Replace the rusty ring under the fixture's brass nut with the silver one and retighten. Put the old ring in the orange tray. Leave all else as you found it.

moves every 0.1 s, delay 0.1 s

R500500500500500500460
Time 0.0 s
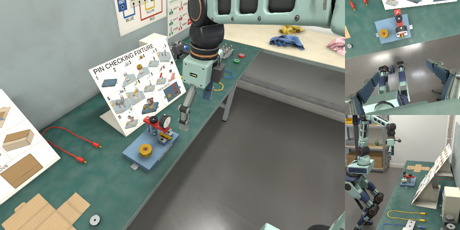C543 R518597353500600500550500586138e557511275

R495502500500502500460
R486506501500506500460
R476511502501520500460
R469514503501537500460
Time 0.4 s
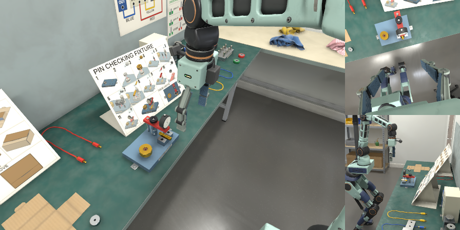C543 R515599353500600500557500582108e556511277

R466515503500548501461
R466515503500551501500
R467515502500553501500
R466514502500553501500
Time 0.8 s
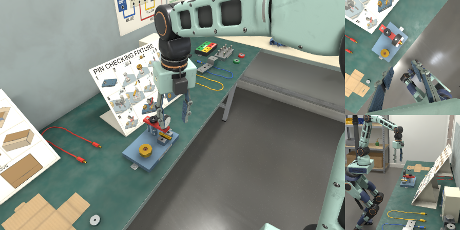C543 R500606354500600500597500526062e548513282

R467515503500552501500
R467515503500552501500
R469517502501552501500
R472520502501552500500
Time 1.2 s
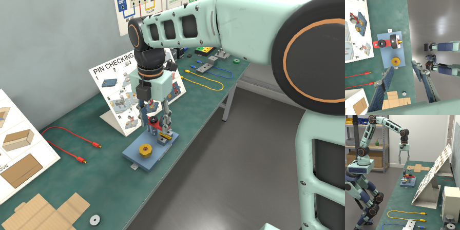C543 R486612355500600500586500449062e538518287

R477526502500550501500
R482531502500548501500
R490529501501535501500
R496522500501518501500
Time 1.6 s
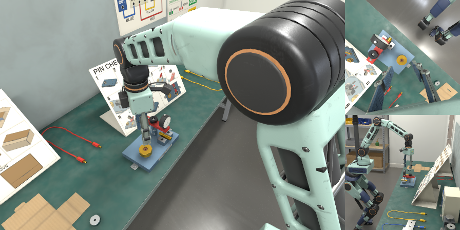C543 R477624356500600500531499405062e527523290

R500511500500506501500
R501505500
hold
hold
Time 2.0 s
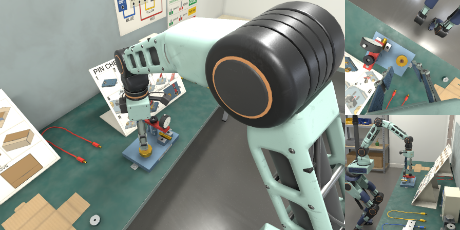C543 R476629356500600500522500402062e524524291

hold
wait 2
R501509501
R502519501
R502529501
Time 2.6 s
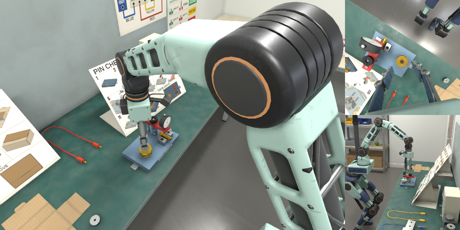C543 R477631356500600500522500402062e524525291

R501532501
R500528501
R500519501501500500500
R501509500
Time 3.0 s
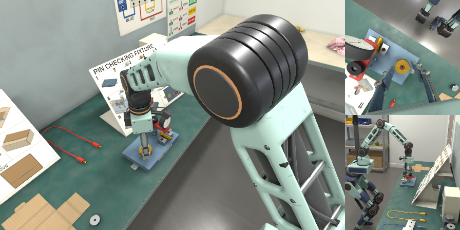C543 R477643357500600500522500402062e520528294

hold
hold
R499499500500500500475
hold
hold
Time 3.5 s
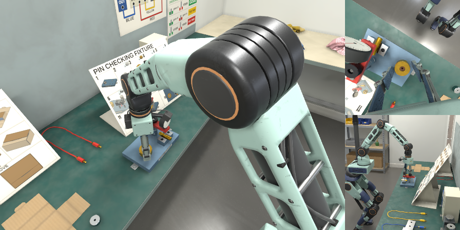C543 R477645356500600500522500402061e520529294

hold
hold
hold
hold
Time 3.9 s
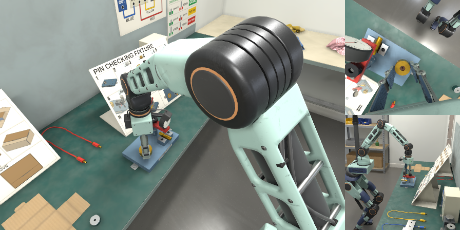C543 R477645357500600500522500402047e520529295

hold
R501500500500475500500
R501500500500450499500
R501500500500441499500
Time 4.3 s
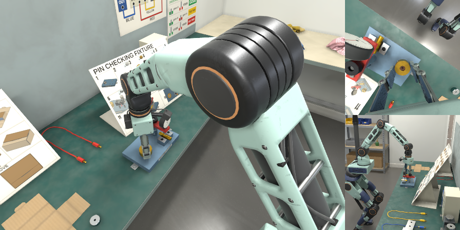C543 R477645357500600500535500406047e520529295

R501500500500440500500
R501500500499440500500
R501500500499441499500
R501500500500440499500
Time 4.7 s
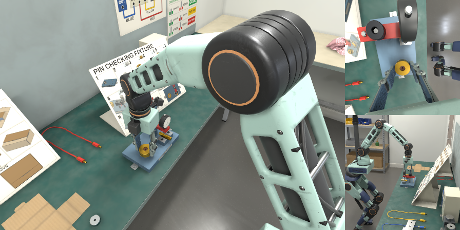C543 R477645357500600501595501469047e525528299

R501500500500441499500
R501501500500441499500
R501501500500440498500
R501501500500440498500
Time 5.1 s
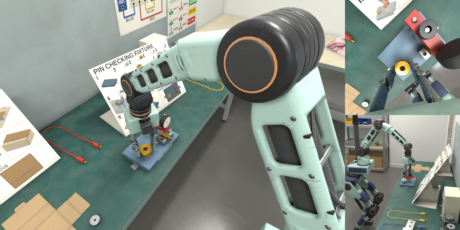C543 R477644357499600500584501555047e530527304

R501501500501441498500
R501501500501440499500e512502512
R501501500501441499500
R501501500501440499500
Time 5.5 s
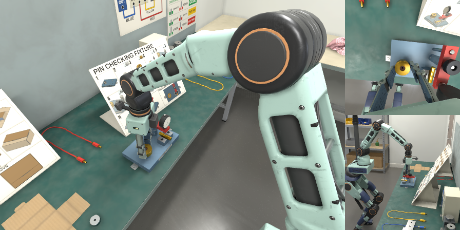C543 R477644357500600499510501600047e535528309

R501501500501440500500
R501501500501440500500
R501501500501441500500
R501501500501441500500
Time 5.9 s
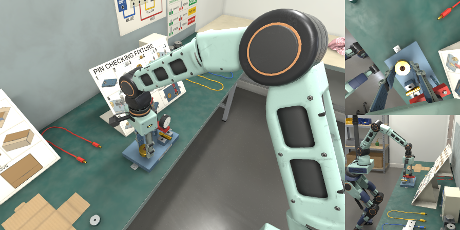C543 R477644357500600500428500569047e540530314

R501501500500444500500
R501501500500456500500
R501501500500472500515
R501501500500486500508
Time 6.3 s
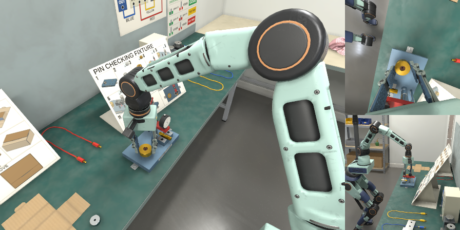C543 R477644356500600500400500497047e544532318

hold
hold
hold
hold
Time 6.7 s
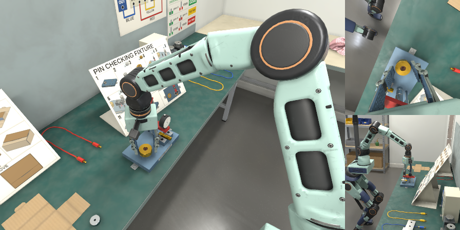C543 R477644356500600500401500485055e545532319

R500500500500525500500
R500500500500550500500
R499499500500559500500
R500499500500560500500
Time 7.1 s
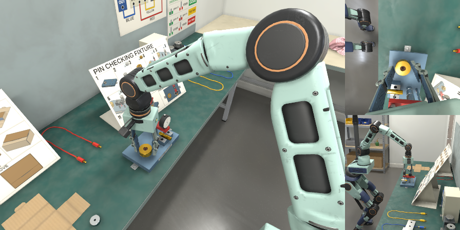C543 R477645356500600500405500532055e542531316

R500500500500559501500e491496490
R500500500500560501500
R501500500500559500500
R500500500500560500500
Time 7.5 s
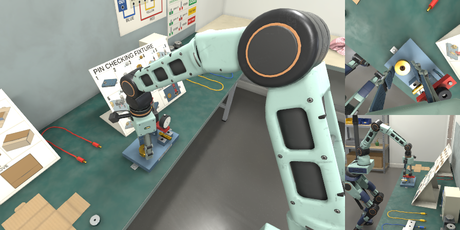C543 R477644357500600500466500594055e538529311

R499500500500559500500
R500499500500560500500
R500500500500560500500
R500500500500560500500
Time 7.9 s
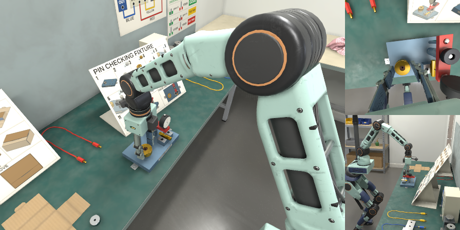C543 R477644357500600500552500585055e533528306

R500500500500559500500
R500500500500559500500
R500500500500559500500
R500500500500559500500
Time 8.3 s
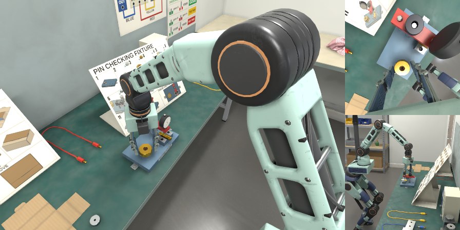C543 R477644357500600500599500512055e528528302

R500500499501559500500
R500500499501559501500e492500491
R500500500500559501500
R500500501500559500500
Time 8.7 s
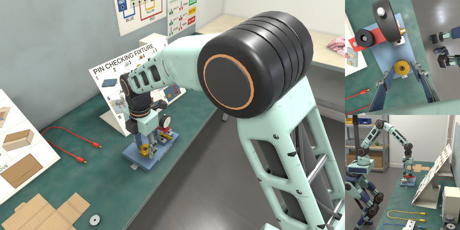C543 R477644356500600500571500430055e523528297

R499500500500559500500
R499500499500557500500
R501500500500543500500
R500500500500527500482
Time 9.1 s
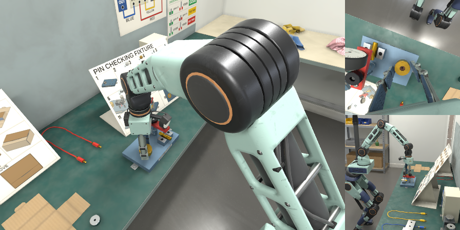C543 R477644356500600500495500400055e518529293

R500500500500513500500
hold
hold
R500500500500500500500
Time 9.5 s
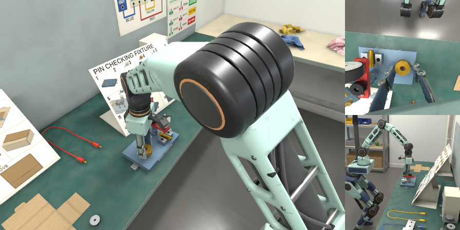C543 R477644357500600500478500403047e517530292

hold
hold
hold
R500500500500475500500
R500500500500450500500
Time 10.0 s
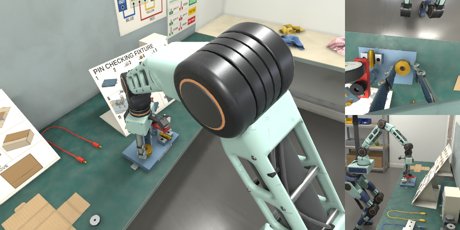C543 R477644357500600500478500403047e517530292

R500501500500440500500
R500501499500440500500
R500501499500441500500
R500501499500440500500
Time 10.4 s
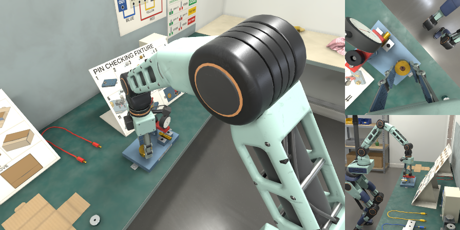C543 R477644357500600500555500417047e521528296

R500501499500441500500
R500501499500441500500
R500501499500441499500
R500501499500440499500e513500513
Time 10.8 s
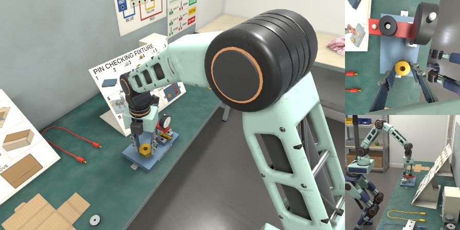C543 R477644357500600501600500490047e526528300

R500501499500441499500
R500501499499440499500
R500501499500440498500
R500501499500440499500
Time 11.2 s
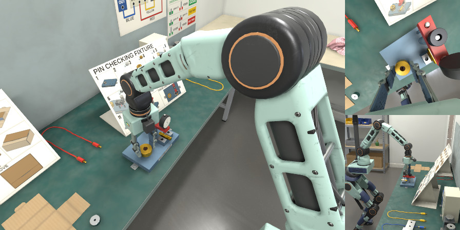C543 R477644357499600500569500572047e532528305

R500501499500441499500
R500501499500441499500
R500501499501441499500
R500501499501440499500
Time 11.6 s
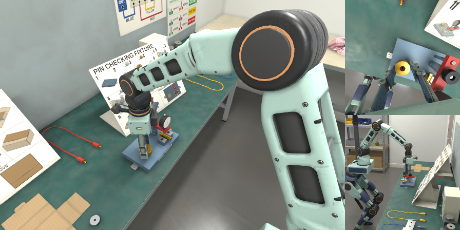C543 R477644357500600500488500599047e536529310

R500501499500440500500
R500501499500440500500
R500501500500441500500
R500501500500443500500
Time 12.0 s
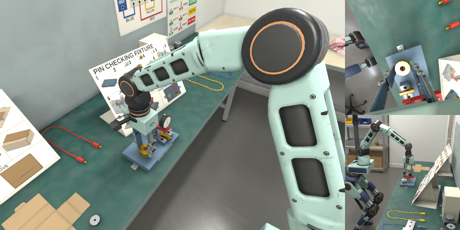C543 R477644356500600500414500552047e541530314

R500501500500457500500
R499501500500472500514e507506509
R499501500500487499508
R500501500500496500500
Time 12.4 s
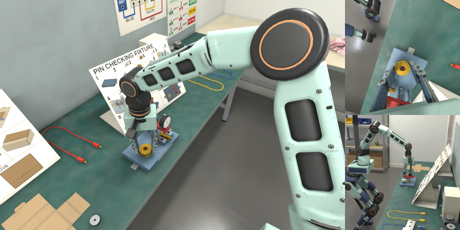C543 R477644356500600500401500488049e545532318

hold
hold
hold
R500500501500525500500
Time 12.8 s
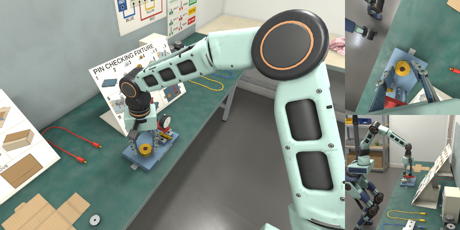C543 R477644356500600500401500484055e545532319

R500500501500550500500
R499499500500559500500
R500499500500559500500
R501500500500559501500
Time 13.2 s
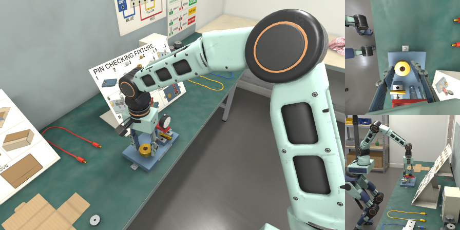C543 R477644356500600500409500542055e541531315

R500500500500559501500
R500500500500559500500
R500500500500560500500
R500500500500559500500
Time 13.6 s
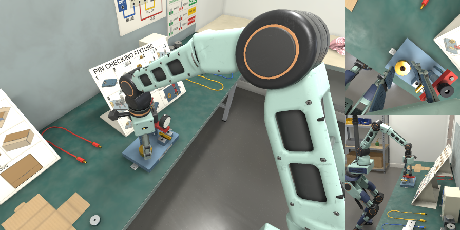C543 R477644356500600500476500597055e536529310

R500499500500559500500
R500500500500559500500
R500500500500559500500
R500500500500560501500
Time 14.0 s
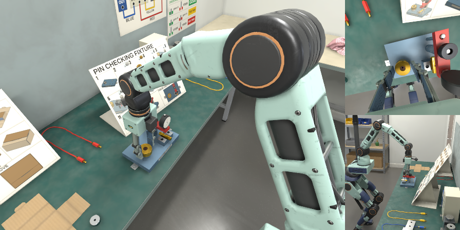C543 R477644356500600500561500579055e531528305

R500500500500559501500
R501500500500559500500
R500500500500558500500e491500492
R500500500500559500500
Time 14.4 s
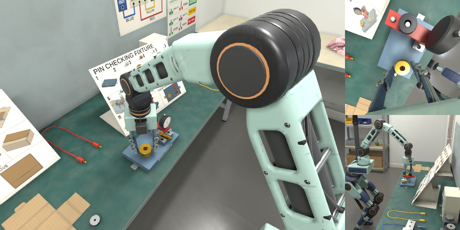C543 R477644357500600500600500501055e527528301

R501500500500560500500
R500500500500560500500
R500500499500559500500
R500500500500559500500
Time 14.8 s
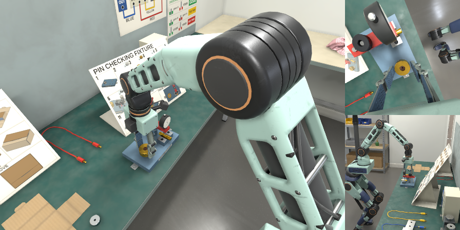C543 R477644357500600500564500423055e522528297

R500500500500557500500
R500500500501544500500
R500500500501527500482
R500500500500513500500
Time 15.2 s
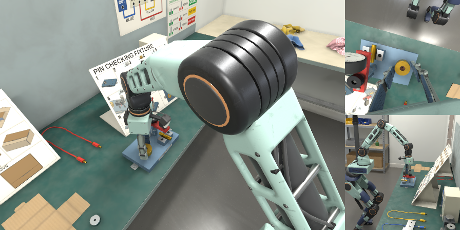C543 R477644357500600500489500401055e517529292

hold
hold
hold
hold
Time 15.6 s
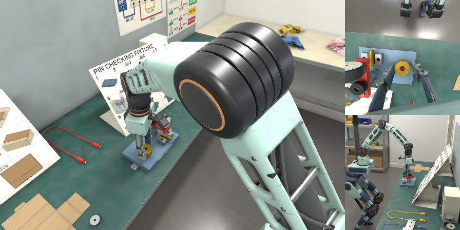C543 R477644357500600500477500403055e516530292

hold
hold
hold
hold
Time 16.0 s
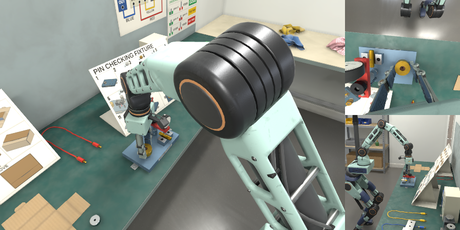C543 R477644357500600500478500403046e517530292

hold
hold
R500500500500475500500
R500500500500450500500
R500500500500440500500
